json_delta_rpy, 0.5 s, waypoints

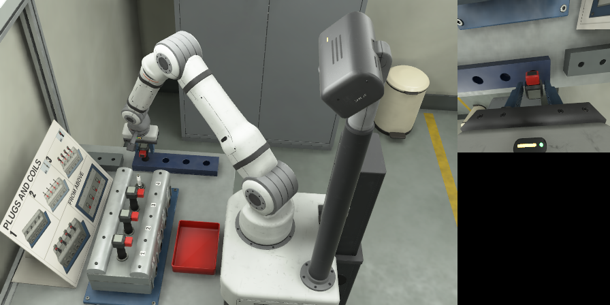R 476 -375 75, 0 -21 -98, 100 -3 1, 44. Base. Camera 131 856 1341, 3 -70 -71, -100 -7 2

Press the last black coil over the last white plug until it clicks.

{"arm": {"position": {"x": 0.1, "y": 0.0, "z": 0.7}, "grip": 0.00}, "base": {"forward": 0.1, "left": 0.0, "turn_left": 0.0}}
